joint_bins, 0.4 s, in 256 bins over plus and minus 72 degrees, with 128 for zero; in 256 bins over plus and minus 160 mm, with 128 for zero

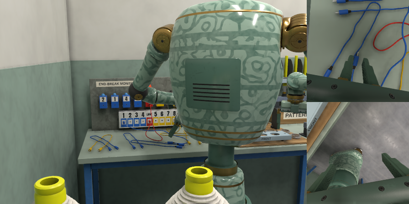R joints 37 50 -57 115 89 -110 90, 362 -242 133, 0 0 -100, 0 -100 0, 110. L joints 18 42 -52 106 80 -141 -146, 285 331 54, -17 48 -86, 93 36 2, 22. Torso joints 415. Base. Camera -1039 -239 470, 88 45 -17, 45 -89 -1

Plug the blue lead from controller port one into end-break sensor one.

128 128 128 128 128 128 128 255 128 125 126 124 123 132 125 50 128 128 128 128
